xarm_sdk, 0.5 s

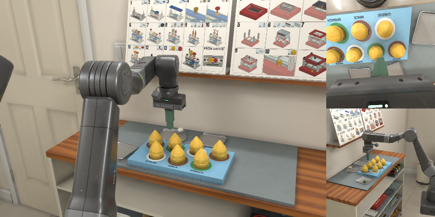R 657 -71 946, 0 0 -100, 21 98 0, 0. Base. Camera -307 -278 1385, 91 22 -35, 22 -98 -4
arm.set_servo_cartesian([657.4, -71.3, 946.0, 180.0, 0.0, 168.0])
arm.set_gripper_position(0)
base.move(0.0, 0.0, 0.0)

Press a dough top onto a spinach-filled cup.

arm.set_servo_cartesian([653.5, -89.6, 921.0, 179.9, -0.1, 168.1])
